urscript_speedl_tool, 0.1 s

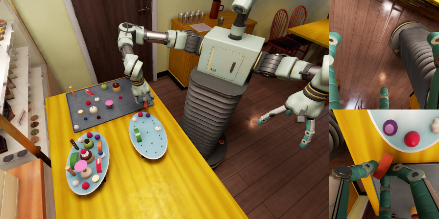R -84 649 646, 16 98 9, -97 14 18, 9, tips 0 -20 146, 5 7 144, -7 6 144. L 449 454 352, 0 100 0, -98 0 18, 142, tips 0 82 147, 71 -41 147, -71 -41 147. Base. Camera 766, 3 74 67, 100 -4 0

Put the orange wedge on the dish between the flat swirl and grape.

speedl(in_tool([0.111, -0.058, -0.034, -0.13, -0.03, -0.62]), a=5) # right
rq_move(255) # right
set_thumb([0.000, 0.000, 0.000]) # right
set_index([0.000, 0.000, 0.000]) # right
set_middle([0.000, 0.000, 0.000]) # right
speedl(in_tool([0.000, 0.000, 0.000, 0.00, 0.00, 0.00]), a=5) # left
rq_move(0) # left
set_thumb([0.000, 0.000, 0.000]) # left
set_index([0.000, 0.000, 0.000]) # left
set_middle([0.000, 0.000, 0.000]) # left
set_base([0.000, 0.000, 0.00])
